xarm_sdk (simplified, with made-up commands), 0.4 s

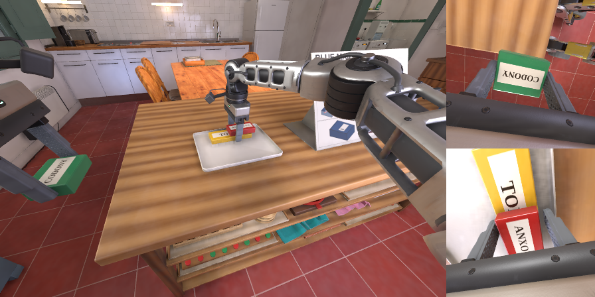R 594 -183 20, 0 0 -100, 100 6 0, 67. L 350 183 152, 0 -21 -98, -100 0 0, 68. Base. Head -14 38. Camera 124 -21 332, 76 -19 -61, -24 -97 0
right.set_servo_cartesian([593.6, -183.2, 19.6, 179.8, 0.1, 93.4])
right.set_gripper_position(515)
left.set_servo_cartesian([349.6, 182.8, 152.2, -179.8, -11.8, -90.0])
left.set_gripper_position(523)
base.move(0.0, 0.0, 0.0)
head.move(-14.2, 37.9)

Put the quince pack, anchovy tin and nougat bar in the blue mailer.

right.set_servo_cartesian([593.6, -183.2, 19.8, 179.8, 0.1, 93.4])
right.set_gripper_position(453)
left.set_servo_cartesian([349.6, 182.7, 152.3, -179.8, -11.8, -90.0])
left.set_gripper_position(494)
